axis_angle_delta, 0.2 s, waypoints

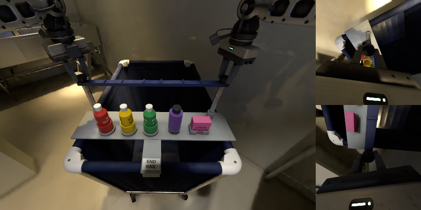R 538 -252 251, 0 0 -100, 95 31 0, 33. L 546 288 256, 1 0 -100, 78 -63 0, 33. Base. Head 0 42. Camera 123 -1 487, 74 0 -67, 0 -100 0

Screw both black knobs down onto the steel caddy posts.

right position: 0.0 0.1 0.0; rotation: 0.00 0.02 -1.00 27.3; gripper: 2.3
left position: 0.0 0.2 0.0; rotation: 0.02 0.02 -1.00 26.9; gripper: 0.0
base: 0.0 0.0 0.0
